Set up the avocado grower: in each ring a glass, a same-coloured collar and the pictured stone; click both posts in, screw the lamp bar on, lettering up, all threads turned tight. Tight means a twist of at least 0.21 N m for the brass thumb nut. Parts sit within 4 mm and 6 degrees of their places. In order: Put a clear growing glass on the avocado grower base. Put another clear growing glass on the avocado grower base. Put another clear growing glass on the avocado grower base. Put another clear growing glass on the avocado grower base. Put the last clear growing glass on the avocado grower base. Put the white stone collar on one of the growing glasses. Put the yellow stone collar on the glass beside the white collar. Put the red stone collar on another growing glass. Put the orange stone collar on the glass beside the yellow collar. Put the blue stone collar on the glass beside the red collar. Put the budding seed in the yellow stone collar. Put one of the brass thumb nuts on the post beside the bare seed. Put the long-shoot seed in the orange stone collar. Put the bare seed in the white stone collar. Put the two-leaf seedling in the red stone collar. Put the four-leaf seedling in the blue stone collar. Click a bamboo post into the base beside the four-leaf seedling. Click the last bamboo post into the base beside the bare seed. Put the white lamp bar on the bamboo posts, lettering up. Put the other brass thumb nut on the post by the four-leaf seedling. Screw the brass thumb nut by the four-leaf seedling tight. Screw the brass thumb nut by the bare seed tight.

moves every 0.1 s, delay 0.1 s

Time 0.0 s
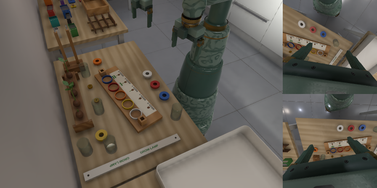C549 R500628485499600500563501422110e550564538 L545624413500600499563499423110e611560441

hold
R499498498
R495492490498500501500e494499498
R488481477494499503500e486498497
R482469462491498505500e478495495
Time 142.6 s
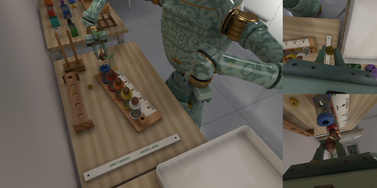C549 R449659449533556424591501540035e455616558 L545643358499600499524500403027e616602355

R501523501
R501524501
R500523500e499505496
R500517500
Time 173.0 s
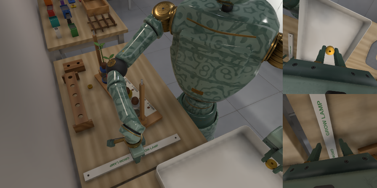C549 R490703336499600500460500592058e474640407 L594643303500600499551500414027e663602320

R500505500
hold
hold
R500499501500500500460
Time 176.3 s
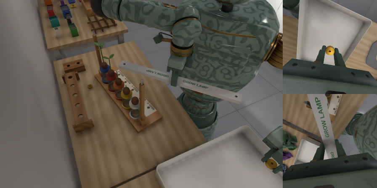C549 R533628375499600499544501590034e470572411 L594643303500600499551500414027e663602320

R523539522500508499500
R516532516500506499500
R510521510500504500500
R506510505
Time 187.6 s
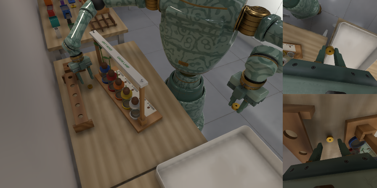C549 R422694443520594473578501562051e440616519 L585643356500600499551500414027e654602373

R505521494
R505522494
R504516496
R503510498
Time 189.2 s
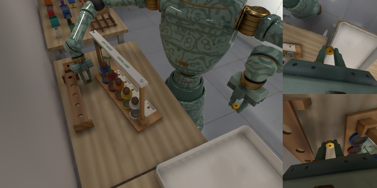C549 R425688440518594472581502558025e440615520 L585643356500600499551500414027e654602373

R500443500500507499500
R500442500500508499500
R500443500500508499500e501483508
R500443500500508500500
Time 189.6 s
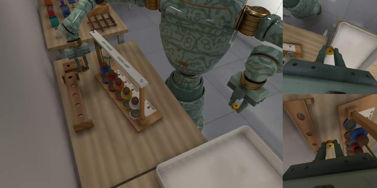C549 R425664440516594469588501548025e441608525 L585643356500600499551500414027e654603373

R500443500500507500500
R500443500500507500500
R500442500500508499500
R501443501500508499500
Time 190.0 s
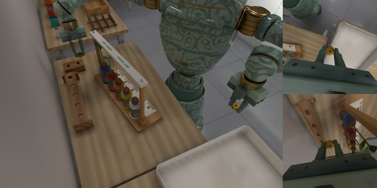C549 R424641440512594467592501538025e441603526 L585643356500600499551500414027e654603373

R504444504500508500500
R507445509501509500500
R514454518500510500500
R524470530500509500500
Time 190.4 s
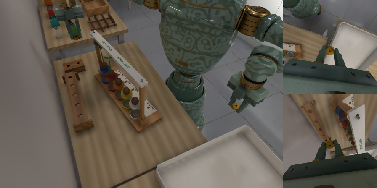C549 R428619444508594466597501526025e441598526 L585643356500600499551500414027e654602373

R530485539500508500500
R533494542500507499500
R527502533501505499500
R517510519
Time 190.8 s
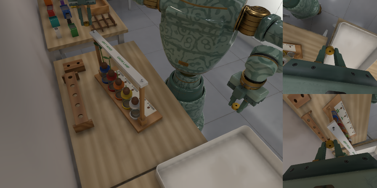C549 R440616460503594465599502515025e446601540 L585643356500600499551500414027e654603373

R507512508501501499500
R502508503
hold
hold
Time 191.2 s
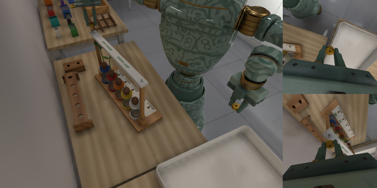C549 R441619462504594466599501514025e447602543 L585643356500600499551500414027e654603373

R501499500
L495498502500498500500
L486495505500496500500
L473490508500492500500
L460486510500488500500
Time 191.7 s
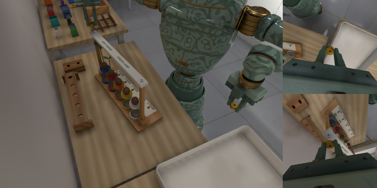C549 R442619461504594466599501514025e447602543 L579641358500600499556500417027e649601371

L451483513500485500500
L447482514500484500500
L447482514499483501500
L447482514499483501500
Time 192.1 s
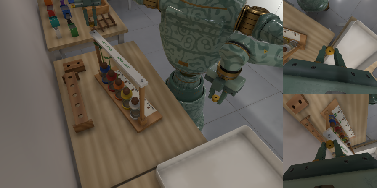C549 R441619461504594466599501514025e447602543 L561635362500600500571500430027e629592367

L446482514500483501500
L446482514500483501500e447483506
L446482514500483501500
L447482514500483501500
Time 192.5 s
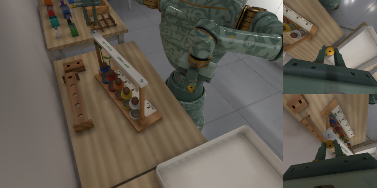C549 R441619461504594466599501514025e447602543 L535626369500600500588500453027e606583369

L446482514500483501500
L446482514499483501500
L447483514499484501500
L448483513499484501500
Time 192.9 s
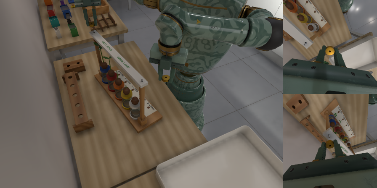C549 R441619461504594466599501514025e447602543 L516620374500600500596500472027e584576380

L457489510500487501500
L473501507500492501500e471509518
L487506503500496501500e487514505
L496505500
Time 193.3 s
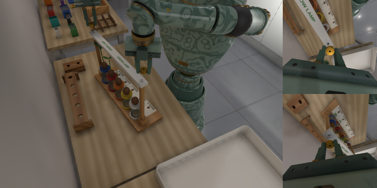C549 R441619462504594465599501514025e447602543 L500618378500600500599500488027e570578389

hold
hold
hold
R501501500 L501500500
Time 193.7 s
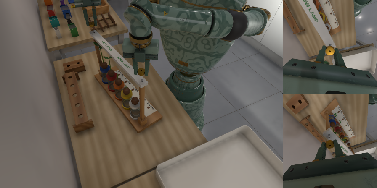C549 R441619462504594466599501514025e447602543 L499619378500600500599500489027e569579389

R501503500 L501502500
R500504501 L501504500
R500504501 L501505500
R500505500 L501505499
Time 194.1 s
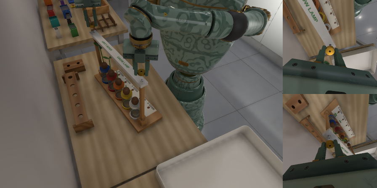C549 R441620462504594466599501514025e448603544 L500620378500600500599500489027e570580388

R501505500 L501505499
R501505500 L501506499
R501505500 L501506500
R500505500 L501505500
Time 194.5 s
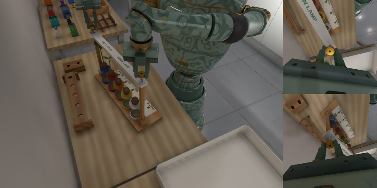C549 R441623461504594466599501514025e448603545 L500623377500600500599500489027e570581387

R500504501 L501504500
R501504501 L501505500
R501505500 L501505500
R500505500 L500505501
